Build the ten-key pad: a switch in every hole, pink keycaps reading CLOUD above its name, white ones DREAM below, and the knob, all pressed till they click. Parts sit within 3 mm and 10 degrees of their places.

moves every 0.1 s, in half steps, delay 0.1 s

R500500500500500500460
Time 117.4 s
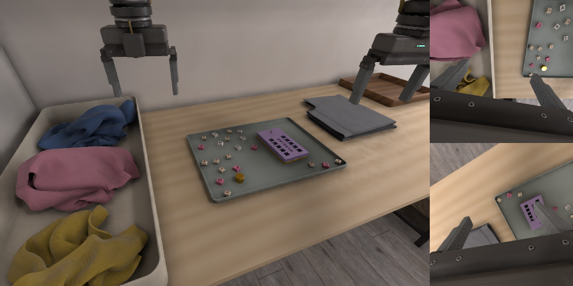C536 R590545358500600500401500489110e638462322 L464543361500600500599500512110e437461306

R500502500500500500460 L504500499
R501504498500500500460e499496498 L510500499500502500500
R503508495500500500460e501494496 L522500498500504500500
R504512493500500500460 L536498496500506500500
R508520492500500500468 L553498496500508500500
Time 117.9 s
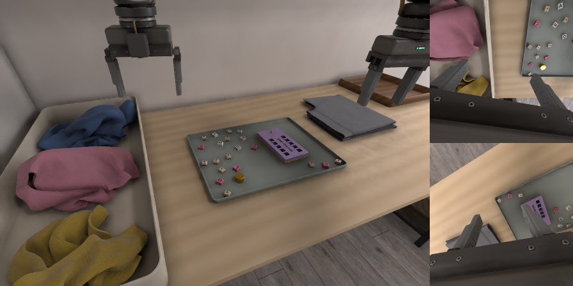C536 R591546358500600500401500489070e638461321 L467543361500600500599500510110e438461307

R510526491 L565498496500510500500
R511530489500498500500 L578500497500512500500
R511534487 L588498494500514500500
R512536484 L596498494500516500500e562492514
R514538484 L600498493500516500500
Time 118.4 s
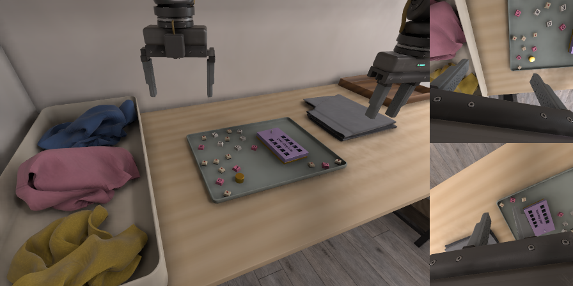C536 R593553355500600500401500488040e641465322 L485543360500600500600500500110e448460310

R516538483 L602498492500516500500
R514540484500498500500 L604498492500516500500
R512540484 L600498495499516498500
R512538484 L596498494499516498500
R511534487 L588498494500514500500e575500500
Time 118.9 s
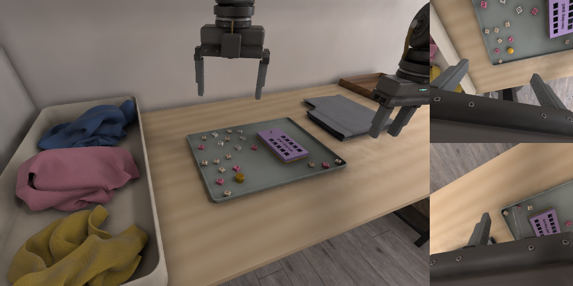C536 R596563351500600500401500487040e645471323 L510543358500600500599500486110e467460313

R511530487 L581498494500512500500e572500496
R509526489 L569498495502510499500e563500495
R507522490 L557500496502510499500
R502516493500498500500 L541500497500508500500
R501508496 L526498497
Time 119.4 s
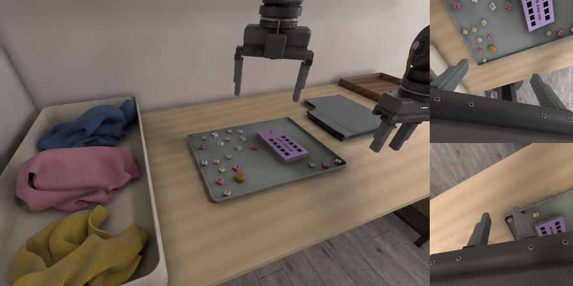C536 R599570348500600500401500487040e648476323 L529542357500600500597500476110e484461313

R501504498 L512498499
hold
L500500500
R500500500
L500500500
B500500501
B500500507
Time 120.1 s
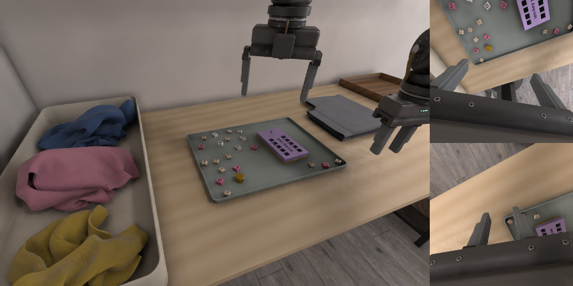C536 R599571348500600500401500486040e648477323 L531542357500600500597500475110e488461312

B501500519
R496500501 B501500533
L494500502 B502500546
B502500556
R496498501 L494500500 B503500564
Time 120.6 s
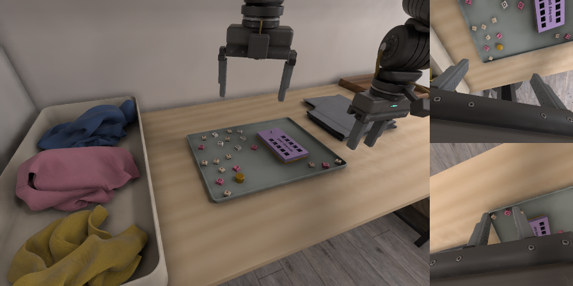C536 R585572354500600500403500475040e639477332 L517542356500600500599500486110e480461308

Re496490499 B503500571
B503500577
L498500499 B503500578
B503500578
R499498498 B503500576
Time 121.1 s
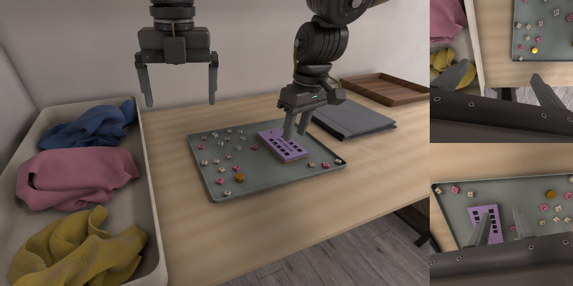C536 R547571363500600500413500451040e605476355 L480542346500600500599500513110e458461291

B503500571
B502500564
B502500556
R502500499 B502500546
L502498501 B502500533
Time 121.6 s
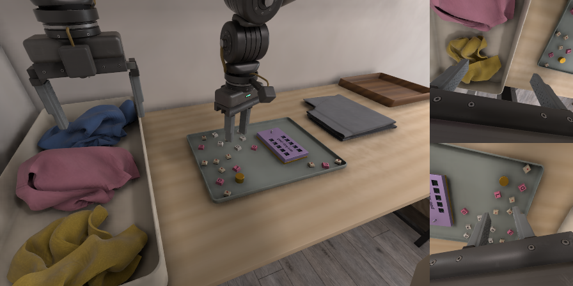C536 R512571362501600500427500431040e569476369 L451542330500600500593500536110e442461270

B501500521
R504500501 L505500503
hold
hold
hold
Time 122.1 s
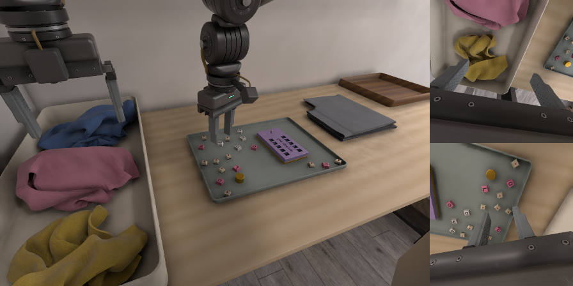C536 R505571361500600500431500428040e559476371 L446542326500600500591500541110e439461264

hold
R500502500
R502514499
R504532501500502500500
R503554503500504500500
